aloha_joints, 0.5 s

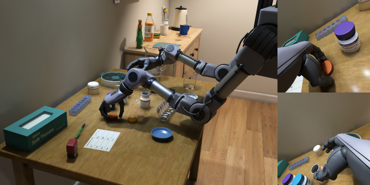R joints 37 -17 71 32 -54 27, 703 44 131, 10 90 -42, 99 -11 0, 69, tips 15 5 124, 24 88 126, 5 89 125, -11 40 66, -27 38 59. L joints 25 4 85 -16 -78 31, 600 352 20, 0 0 -100, -84 -54 0, 52, tips 15 -12 124, 23 -79 126, 5 -79 125, -12 -42 58, -28 -39 52. Torso joints 476. Base. Camera -178 1282 640, 52 -76 -39, -82 -58 3
[0.429, 0.067, 1.488, -0.271, -1.359, 0.542, 0.54, 0.015, -0.012, 0.124, 0.023, -0.079, 0.126, 0.005, -0.079, 0.125, -0.012, -0.042, 0.058, -0.028, -0.039, 0.052, 0.643, -0.296, 1.239, 0.562, -0.938, 0.477, 0.72, 0.015, 0.005, 0.124, 0.024, 0.088, 0.126, 0.005, 0.089, 0.125, -0.011, 0.040, 0.066, -0.027, 0.038, 0.059, 0.476, 0.000, 0.000, 0.000]

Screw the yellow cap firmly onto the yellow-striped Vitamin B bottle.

[0.298, 0.027, 1.827, -0.285, -1.554, 0.462, 0.58, 0.015, -0.011, 0.124, 0.024, -0.082, 0.126, 0.005, -0.082, 0.125, -0.012, -0.041, 0.066, -0.027, -0.038, 0.059, 0.643, -0.297, 1.239, 0.562, -0.938, 0.477, 0.72, 0.014, 0.005, 0.124, 0.024, 0.088, 0.126, 0.005, 0.089, 0.125, -0.011, 0.040, 0.065, -0.027, 0.038, 0.059, 0.476, 0.000, 0.000, 0.000]
